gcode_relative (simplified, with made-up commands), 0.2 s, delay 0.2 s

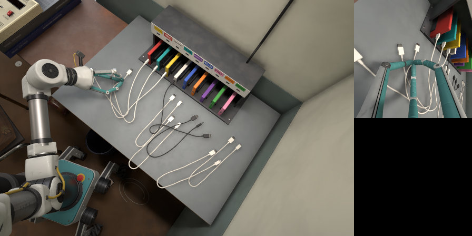R 523 -163 13, 52 -49 -71, -34 -87 35, 0, tips 0 -5 200, 4 4 201, -5 4 201. Base. Camera 180 -464 841, 32 3 -95, 33 -94 8

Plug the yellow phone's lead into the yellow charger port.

G91 G1 X0.0 Y0.0 Z0.0 A0.0 B0.0 C0.0 S13.5
M100 (thumb) 0.0 -12.4 1.5
M100 (index) 13.0 7.3 1.6
M100 (middle) -12.7 6.9 1.6
